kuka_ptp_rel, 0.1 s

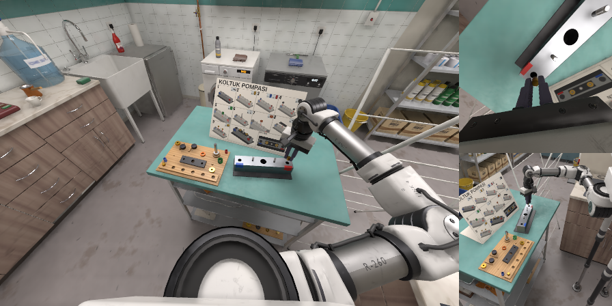R joints 83 92 -85 106 -87 94 -119, 664 -239 974, 0 0 -100, 61 79 0, 13. Torso joints 674. Camera 248 2 1463, 66 1 -75, 2 -100 0

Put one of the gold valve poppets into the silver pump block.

PTP_REL {A1 0.52, A2 -0.36, A3 -0.47, A4 0.51, A5 -0.44, A6 -0.36, A7 -0.06}
GRIP(0.0)
